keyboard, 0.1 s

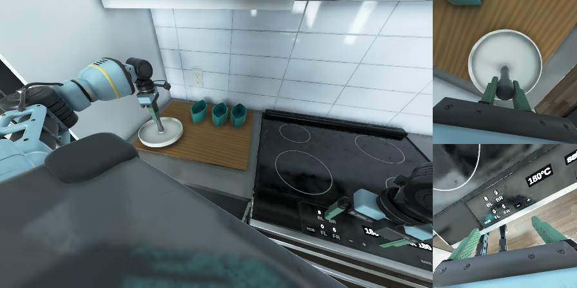R 365 424 114, 0 100 0, 85 0 -53, 110. L -288 391 586, 1 100 0, 3 0 -100, 30. Base. Head 32 45. Camera 1439, 0 71 71, 100 0 0

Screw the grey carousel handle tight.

L> e12 x30
